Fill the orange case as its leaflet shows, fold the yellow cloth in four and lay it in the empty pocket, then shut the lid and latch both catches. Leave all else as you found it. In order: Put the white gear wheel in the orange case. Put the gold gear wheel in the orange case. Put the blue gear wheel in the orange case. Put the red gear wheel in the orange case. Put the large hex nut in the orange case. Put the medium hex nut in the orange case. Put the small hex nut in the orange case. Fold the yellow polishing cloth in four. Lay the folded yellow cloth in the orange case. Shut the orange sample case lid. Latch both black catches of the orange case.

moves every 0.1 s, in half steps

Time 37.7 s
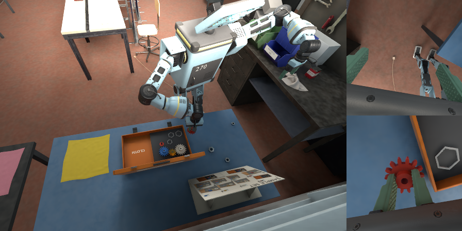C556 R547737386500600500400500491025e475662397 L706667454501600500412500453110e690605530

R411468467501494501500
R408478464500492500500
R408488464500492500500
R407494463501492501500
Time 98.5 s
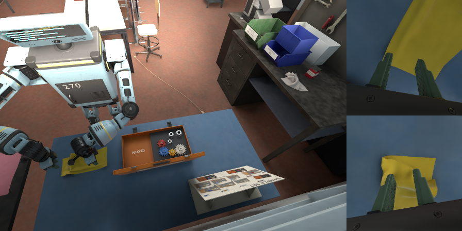C556 R341739324500600500442500582029e274664354 L394743331500600499443501582038e449686386

R467480524500466500500 L477494516500464500503
R468480522501466501500 L475494518500466500500
R468480522501464501500 L477492516500466500503
R468480522500464500500 L477492516501464501500
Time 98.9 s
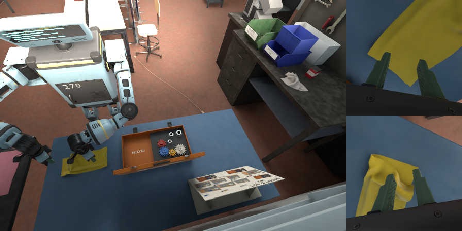C556 R334734329500600500422500563029e266660357 L389741335500600499423501564044e447688386

R467480521500464500500 L477492516501464501503
R467480521501464501500 L477492516500466500500
R468480522501464501500 L475492515500466500500
R468480522501466501500 L474494517500464500500
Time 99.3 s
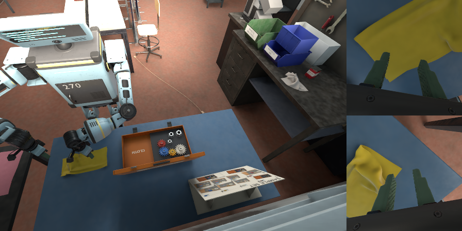C556 R327730334500600500408500539029e258657362 L384740338500600500409500541047e444690387

R467482524501466499500 L475494518500464500506
R467480524501464499500 L477492516500464500500
R468478522500464500500 L477492516500466500500
R470480521501464501500 L477494516500466500500e486504501
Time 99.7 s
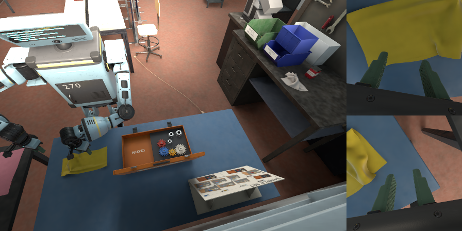C556 R320725340501600500401501513029e250655368 L379738342500600499401500514053e440692387

R468482522501464501500 L477494516500464500505
R468480522500466500500 L475492515500466500500
R470482521500466500500 L477492516501468501500
R472484518501470501500 L479492514500470500500
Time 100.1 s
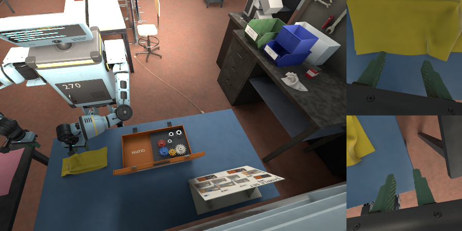C556 R313721344500600500401500486029e243653374 L374736346500600500401500488058e437694388

R478488515501478501500 L485496510500476500500
R489492509500488500500 L492498506500488500500
R497498503500496500500 L499500501500496500503
hold
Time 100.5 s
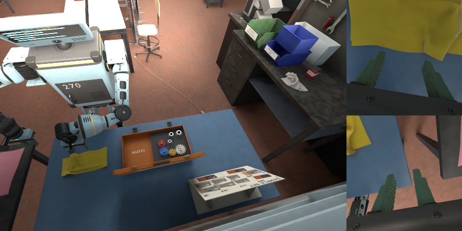C556 R311720346500600500402500478029e241652377 L372736347500600500402500480061e435695388

hold
hold
hold
L497518483500496500500
L493540466500492500500
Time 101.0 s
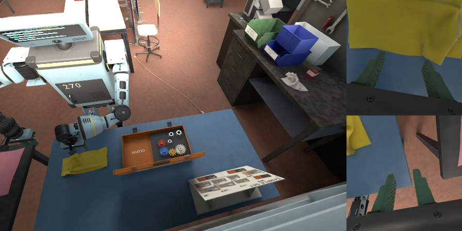C556 R311720346500600500402500478029e241652377 L372739344500600500403500477061e434695388

L493552458500492500500
L493554455500490500500
L491554459500490500500
L492554468499494501500
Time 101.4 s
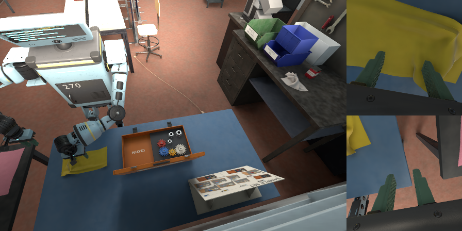C556 R311720346500600500402500478029e241653377 L370751335500600501404501471061e426695388

L496548480497496500500
L500542494
L500532500
L500524500
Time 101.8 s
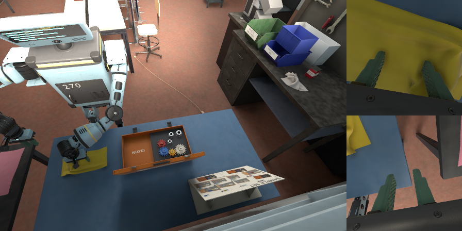C556 R311720346500600500402500478029e241653377 L370759334501600500405500470061e422697389

hold
L500510500500500500497
L500510500501500501509
hold
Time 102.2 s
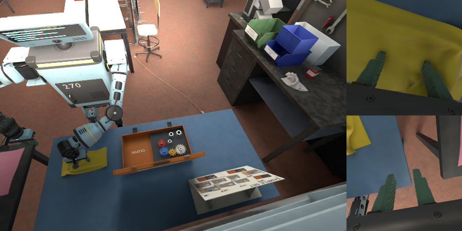C556 R311720346500600500402500478029e241652377 L369759334500600500405500470060e422697389

L501510501500500500500
hold
hold
L501508501500500500490
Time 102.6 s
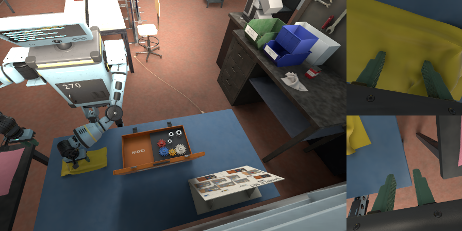C556 R311720346500600500402500478029e241653377 L369759334500600499405500470060e422697389

L501506501500500500490
L501506501501500501490
L503506500501500501490
hold
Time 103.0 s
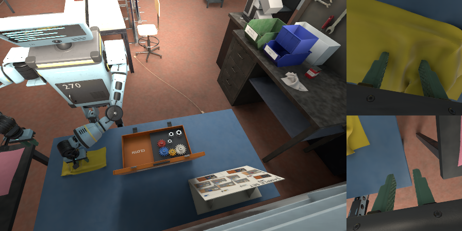C556 R311720346500600500402500478029e241653377 L369759334500600500405500470050e422697389

hold
hold
L501506501
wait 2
L501506501500500500490
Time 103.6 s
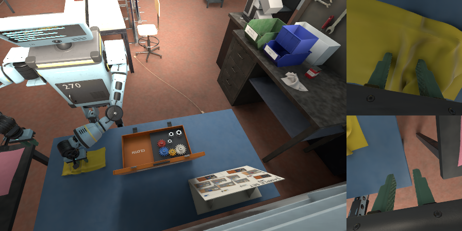C556 R311720346500600500402500478029e241653377 L369759334500600500405500470040e422697389

hold
hold
hold
L501506501500500500490
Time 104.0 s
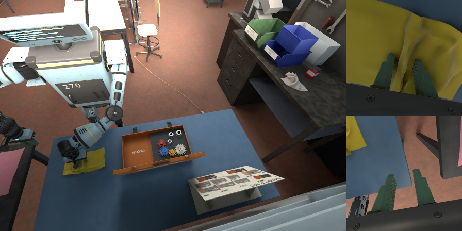C556 R311720346500600500402500478029e241653377 L369759334500600499405500470030e422697389

hold
hold
hold
L501506501501500499490
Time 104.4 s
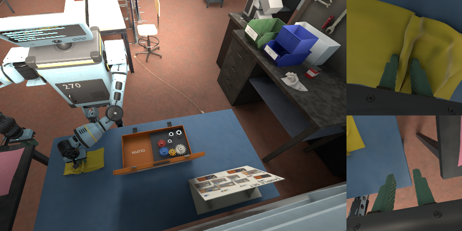C556 R311720346500600500402500478029e241653377 L369759334500600499405500470014e422697389

hold
hold
hold
L501506501501500501494
L501508501501500501494
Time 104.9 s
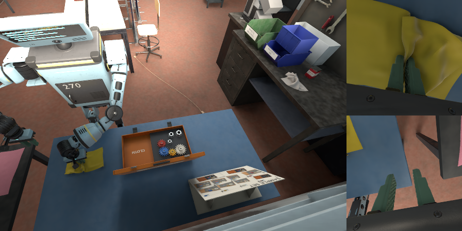C556 R311720346500600500402500478029e241653377 L369759334500600500405500470004e422697389

hold
hold
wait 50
L501478501e511490491
L501448501
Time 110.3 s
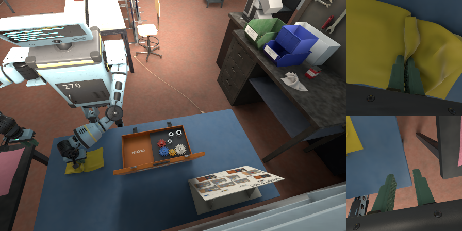C556 R311720346500600500402500478029e241653377 L369757334500600500405500470004e423696389

L501426499
L501420501
L501418501
L501420501
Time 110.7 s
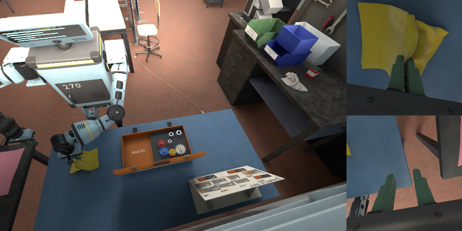C556 R311720346500600500402500478029e241653377 L370740334500600500405500470004e426691385

L504420501
L510422504e515464484
R500500500 L516430504e525456482
L519444504e530454482
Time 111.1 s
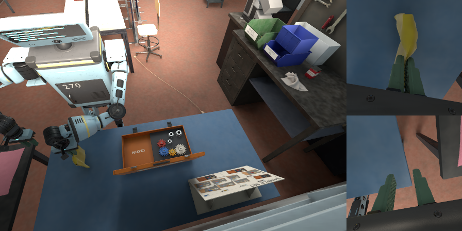C556 R311720346500600500402500478029e241652377 L372723334500600499405500470004e430683382

L512470505e521470489
hold
hold
L499502499
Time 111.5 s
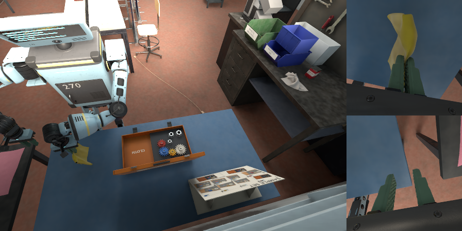C556 R311720346500600500402500478029e241652377 L373719335500600500405500470004e433679381

hold
hold
hold
hold
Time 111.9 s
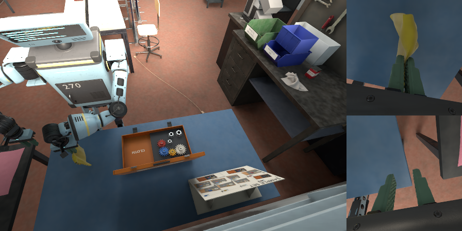C556 R311720346500600500402500478029e241652377 L373719335500600500405500470004e433679380

hold
hold
hold
hold
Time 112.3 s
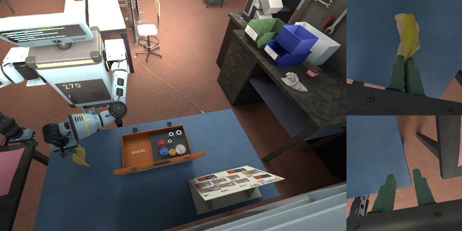C556 R311720346500600500402500478029e241652377 L373719335500600500405500470004e433679381

hold
hold
hold
hold
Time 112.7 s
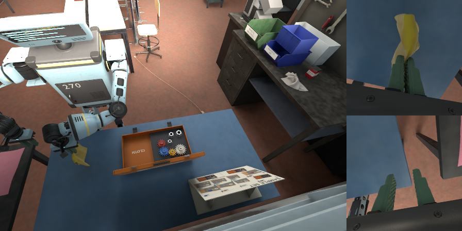C556 R311720346500600500402500478029e241652377 L373719335500600500405500470004e433679381

hold
hold
hold
hold
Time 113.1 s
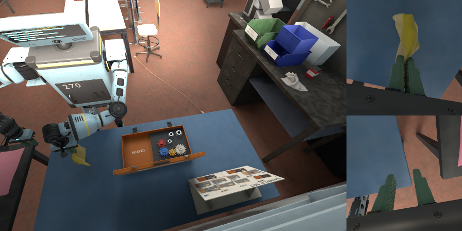C556 R311720346500600500402500478029e241652377 L373719335500600500405500470004e433679381

hold
hold
hold
hold
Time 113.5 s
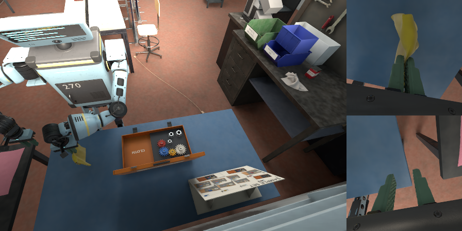C556 R311720346500600500402500478029e241652377 L373719335500600500405500470004e433679381

hold
hold
hold
hold
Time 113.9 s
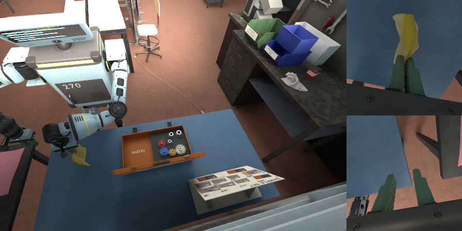C556 R311720346500600500402500478029e241652377 L373719335500600500405500470004e433679381

L506500503
L531498507e538490500
L560496512500502500500e572474501
L583494517500504500500e590474509
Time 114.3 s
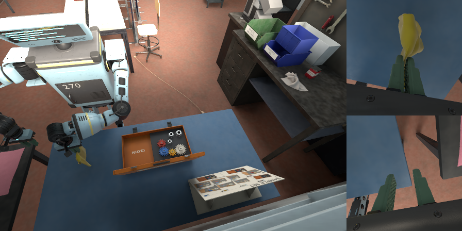C556 R311720346500600500402500478029e241653377 L380718336500600499404500471004e441677381

L593492520500506500500e590488521
L596494520501506499500e585500526
L591494519503506500500e579502529
L588498519e576500535
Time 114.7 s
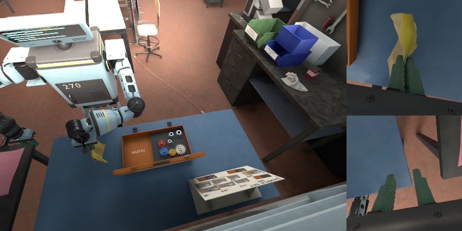C556 R311720346500600500402500478029e241653377 L400717340500600500403500475004e460676386

L590498518500504500500
L590504521
L587512521
L583516519
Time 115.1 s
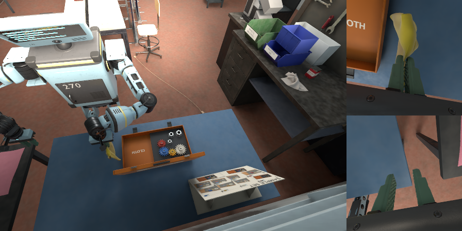C556 R311720346500600500402500478029e241653377 L420718344500600499403500477004e476676396

L581520518
L574528517
L570534516501502499500
L566540514
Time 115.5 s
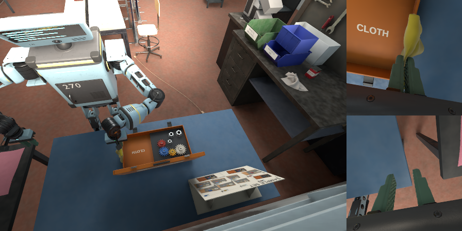C556 R311720346500600500402500478029e241652377 L437724348500600500403500477004e486678406

L560546515500500500500
L554550515
L551550512
L550552511
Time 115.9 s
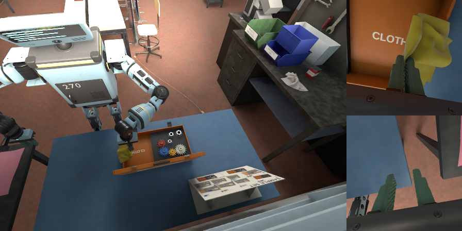C556 R311720346500600500402500478029e241652377 L450734351500600500403500477004e492680415

L549554512
L549552512
L549552512
L546550510
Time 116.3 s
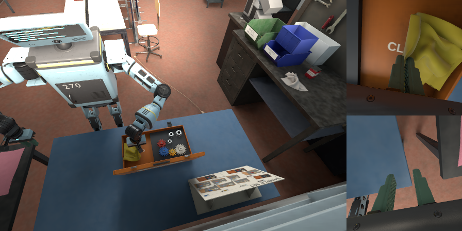C556 R311720346500600500402500478029e241652377 L461746354500600500403500477004e495683422

L541544508
L539536508
L531528507
L517516505
